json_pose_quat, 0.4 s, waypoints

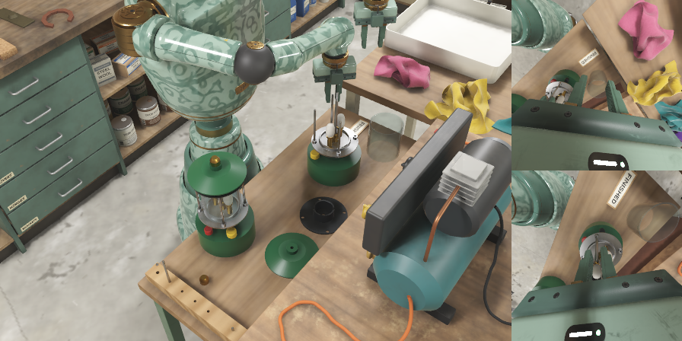R 384 118 228, -1 0 -100, 71 70 0, 15. L 390 303 308, 1 0 -100, 76 65 0, 35. Base. Camera 1049 -920 1209, -48 50 -72, 77 64 -6
{"right": {"position": [0.384, 0.118, 0.228], "rotation": [0.003, -0.388, -0.922, 0.001], "gripper": 0.015}, "left": {"position": [0.390, 0.303, 0.308], "rotation": [0.003, 0.420, 0.908, 0.001], "gripper": 0.035}, "base": [0.000, 0.000, 0.000]}

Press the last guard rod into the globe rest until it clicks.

{"right": {"position": [0.383, 0.100, 0.282], "rotation": [0.003, -0.384, -0.923, 0.001]}}
